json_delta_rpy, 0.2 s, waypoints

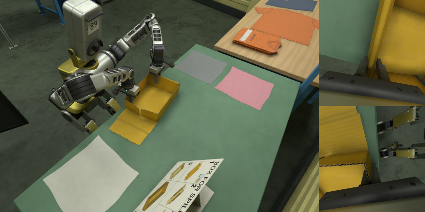R 273 13 839, 0 0 -100, -100 3 0, 2. L 339 219 864, 0 -7 -100, -4 -100 7, 26. Base. Camera 729 -552 1622, -28 59 -76, 89 45 2

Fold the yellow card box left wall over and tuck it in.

{"right": {"position": {"x": 0.1, "y": -0.3, "z": -2.0}, "rotation": {"roll": 0.1, "pitch": 0.0, "yaw": 0.7}, "grip": 0.03}, "left": {"position": {"x": 0.0, "y": 0.0, "z": -6.0}, "rotation": {"roll": 2.7, "pitch": 0.2, "yaw": 0.0}, "grip": 0.23}}
